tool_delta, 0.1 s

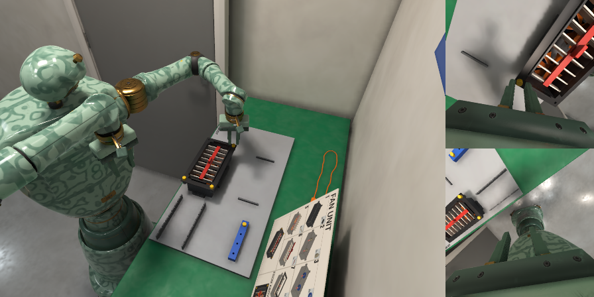R -289 625 547, 1 100 0, -68 1 -73, 40. L 39 803 842, 0 100 0, -100 0 2, 20. Camera 918, 0 71 71, 100 1 0

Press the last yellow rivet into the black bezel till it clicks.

R500500500 L528497489500500500505
